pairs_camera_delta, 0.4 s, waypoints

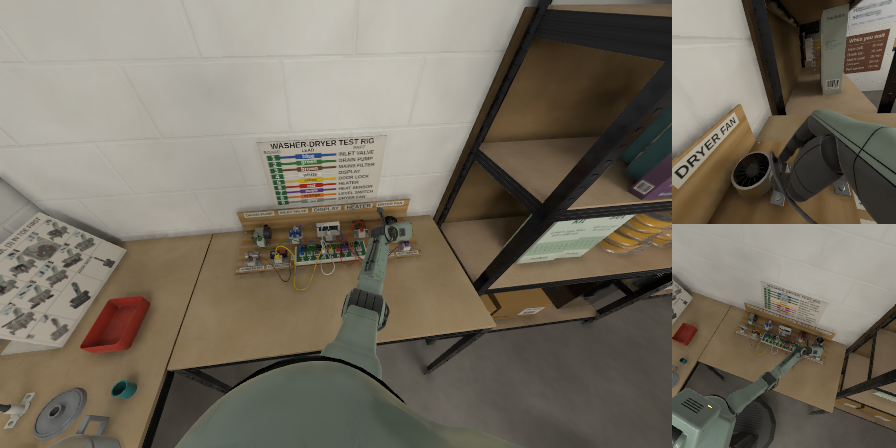R 283 17 1075, -4 0 100, 100 -3 4, 9, tips 19 36 149, 21 77 150, 8 52 87, -14 48 82. Base. Head -17 46. Camera 1667, 0 -70 -72

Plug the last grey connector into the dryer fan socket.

position x=+0 y=-2 z=-1 rotation rx=+0.2 ry=-0.1 rz=+0.1 grip=-2 thumb thumb_x=+0 thumb_y=+1 thumb_z=+0 index index_x=+0 index_y=-1 index_z=+0 middle middle_x=+0 middle_y=+0 middle_z=+3 ring ring_x=+1 ring_y=+0 ring_z=-1 | base forward=+0 left=+0 turn_left=+0.0
